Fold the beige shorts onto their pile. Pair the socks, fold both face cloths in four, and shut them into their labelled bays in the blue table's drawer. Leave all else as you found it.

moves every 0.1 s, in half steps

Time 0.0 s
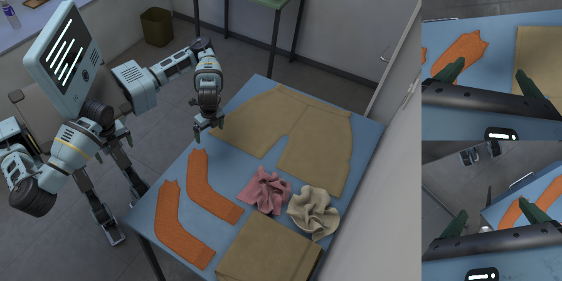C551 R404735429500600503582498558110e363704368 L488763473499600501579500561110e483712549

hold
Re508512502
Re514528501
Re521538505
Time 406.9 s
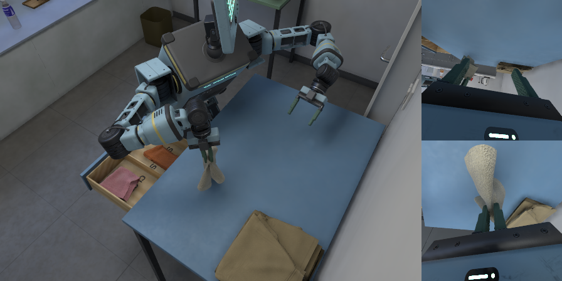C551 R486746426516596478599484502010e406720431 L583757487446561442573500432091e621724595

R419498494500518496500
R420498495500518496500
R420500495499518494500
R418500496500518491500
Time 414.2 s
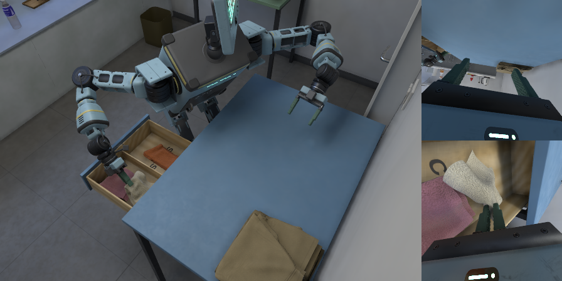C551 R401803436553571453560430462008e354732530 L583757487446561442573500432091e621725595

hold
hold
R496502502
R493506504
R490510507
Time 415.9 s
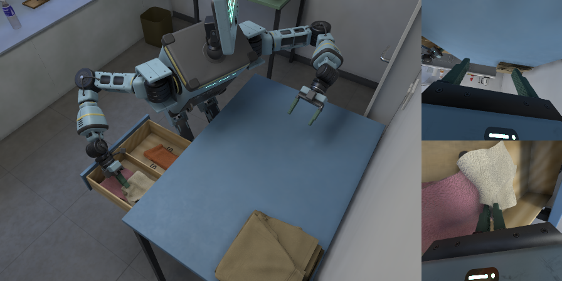C551 R393815442550574455563433460008e355737533 L583757487446561442573500432091e621725595

hold
hold
R502498499500500500510
R504496498500500500515
R504496498
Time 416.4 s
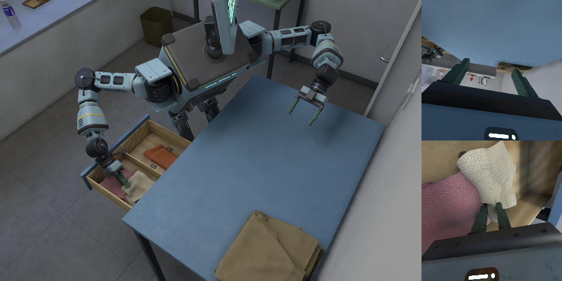C551 R394814441550574455563433460023e355736533 L583757487446561442573500432091e621725595

R502496499
R498494501
R495492503
R489486508
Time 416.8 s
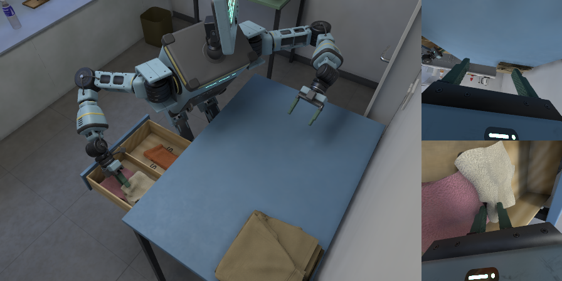C551 R393813442550574455563433460023e355736533 L583757487446561442573500432091e621725595

R484480516e502472512
R484476516e498450505
R486474512502500504500e497442495
R495468507510500510500e495420471
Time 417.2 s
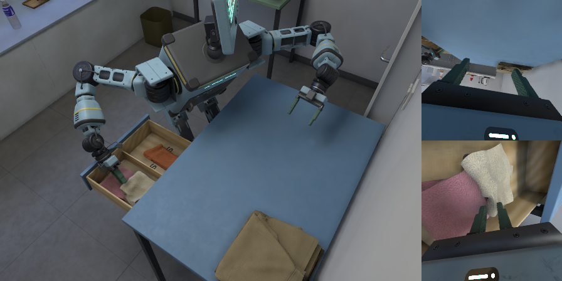C551 R390808445549575455563434460023e355727534 L583757487446561442574500432091e621725595

R506462503518500517500
R517460502523500522500
R522460502524500523504
R526466502524498523500
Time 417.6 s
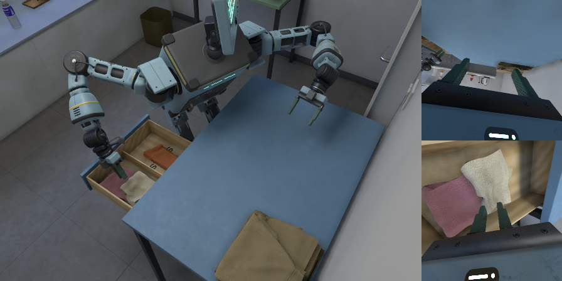C551 R392800445539586466571449452023e356703520 L583757487446561442573500432091e621725595

R528472501524498523505
R532478501524500523500
R534482500523500522500
R522490499514500513500
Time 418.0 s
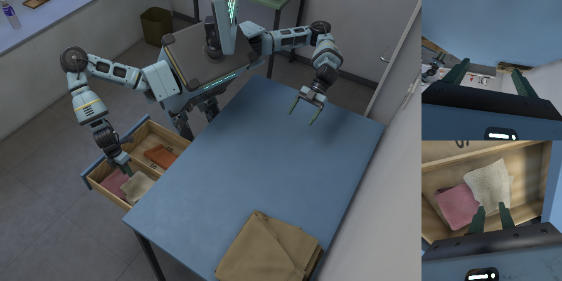C551 R400794445521596485579474445030e363687502 L583757487446561442574500432091e621725595

hold
R500500500
hold
R502500499500500500496
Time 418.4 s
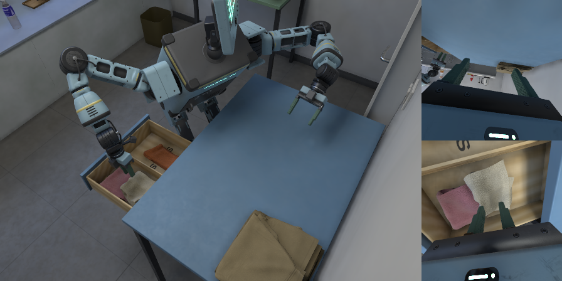C551 R401794445520597486580476444030e364686500 L583757487446561442573500432091e621725595

R503508496498500496500
R506518494496500493490
R510526493493500490500
R511532492492500489491
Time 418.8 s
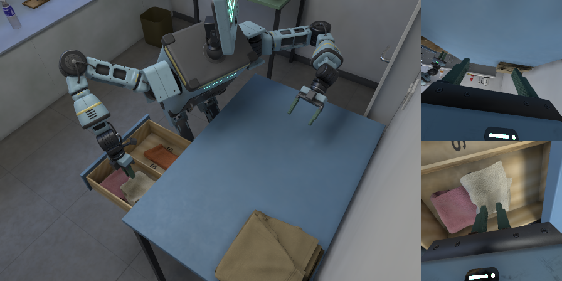C551 R402797444524596484579471445019e362688498 L583757487446561442573500432091e621725595

R513536491491500487500
R513538491490500485490
R511538492489500483500
R510536490490502485500
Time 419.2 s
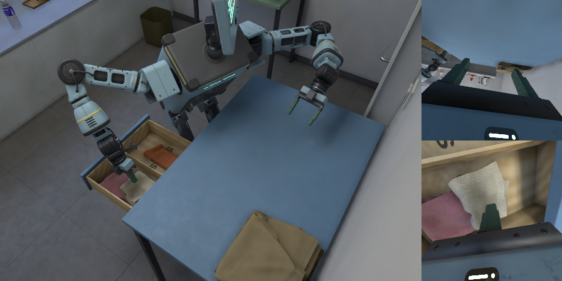C551 R405804442533592478576460448000e359696496 L583757487446561442573500432091e621725595

R511534492492502489500
R510532493493500492500
R510530493494500494500
R508530493495500496500
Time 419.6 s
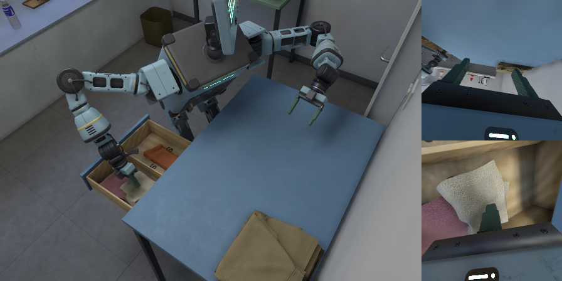C551 R407812440540587472571451450000e357703492 L583757487446561442573500432091e621725595

R506526494497500495500
R504522495497500495500
R503516496
R504512498499500498500
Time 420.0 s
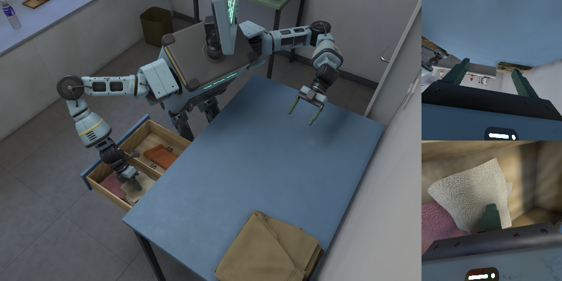C551 R408817439543585470570447451000e356708490 L583757487446561442573500432091e621725595

R502506499
hold
hold
R500502500
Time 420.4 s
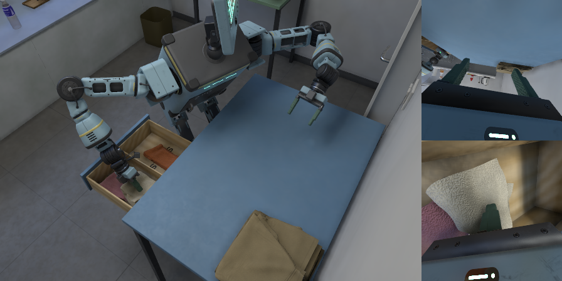C551 R408818439544585470569447451000e356709490 L583757487446561442573500432091e621725595

R500504500
R500506500
hold
R500504500
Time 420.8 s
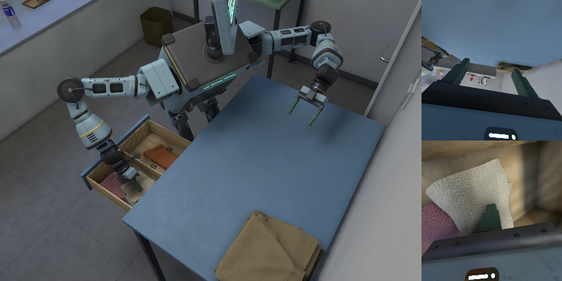C551 R408819439543585470569447451000e356709489 L583757487446561442573500432091e621725595

hold
R500504500
hold
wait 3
R500502500
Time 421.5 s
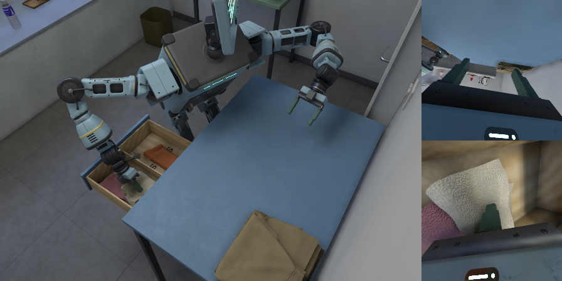C551 R408819439543585470569447451000e356709488 L583757487446561442573500432091e621725595

R502502499
R504502498
R507502496
R508502493
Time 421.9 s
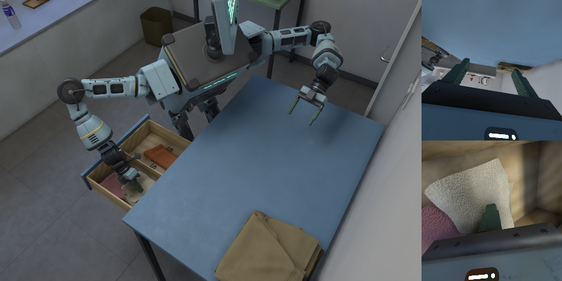C551 R409819438543585470569447451000e357708486 L583757487446561442573500432091e621725595

R511502492
R513502491
R514502492
R516502491
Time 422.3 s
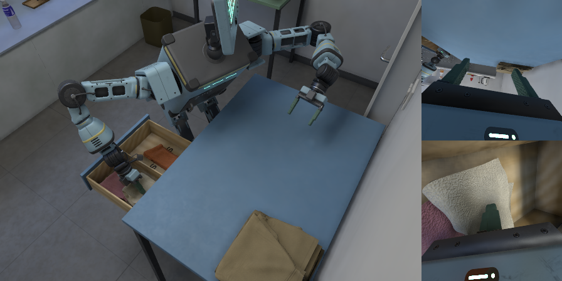C551 R412820436544585470570447452000e361705478 L583757487446561442574500432091e621725595

R518502490
R515502490
R515502490
R517502489
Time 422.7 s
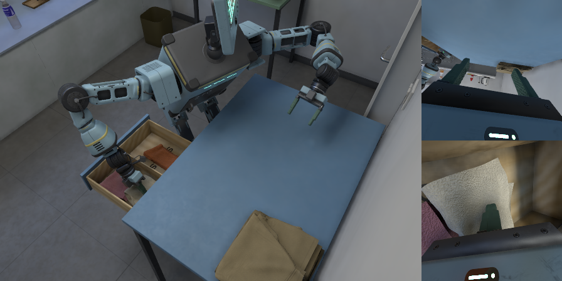C551 R416820434544585470570447452000e365704471 L583757487446561442573500432091e621725595

R517502489
R515502490
R515502490
R515502490
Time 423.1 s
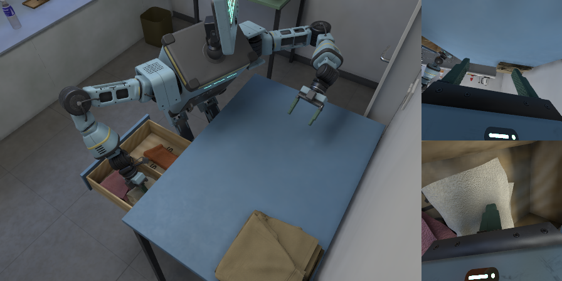C551 R419820432544585470570447452000e368703466 L583757487446561442573500432091e621725595

R513502491
R511502492
R510502493
R508502493
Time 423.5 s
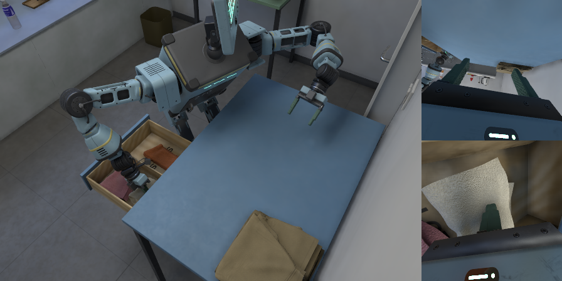C551 R421820431544585470570447452000e369703464 L583757487446561442573500432091e621725595

hold
R504500498
hold
hold
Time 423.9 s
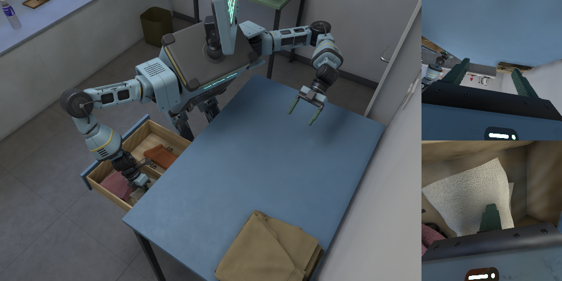C551 R422820430544585470569447452000e370703463 L583757487446561442573500432091e621725595

R499502498
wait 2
R498496501
R496490500
R494484501
